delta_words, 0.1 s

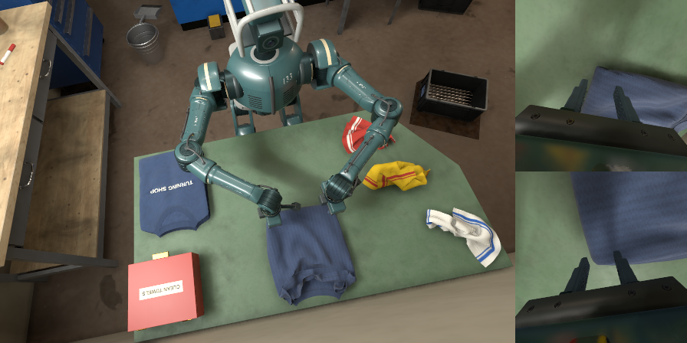R -26 982 223, -1 100 0, 24 0 -97, 43. L 187 976 264, 1 100 0, 24 0 -97, 46. Base. Camera 1843, -7 92 38, 100 8 0

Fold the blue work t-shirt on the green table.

R right 1 down 6 cw 3 L left 1 down 6 cw 3
